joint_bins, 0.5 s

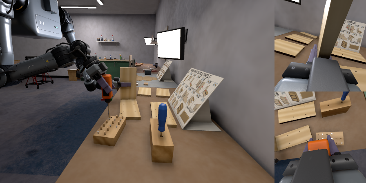R joints -10 3 1 124 -6 -78 10, 476 -259 1063, 58 -3 -81, -6 -100 0, 46. L joints 13 15 -68 74 66 -9 29, 547 116 998, 100 9 -2, 9 -100 0, 22. Torso joints 613. Base. Camera 596 -861 1227, 1 96 -28, 100 -1 2

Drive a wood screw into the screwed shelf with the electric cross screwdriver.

134 124 131 134 126 117 125 98 128 128 128 128 128 128 128 0 128 128 128 128
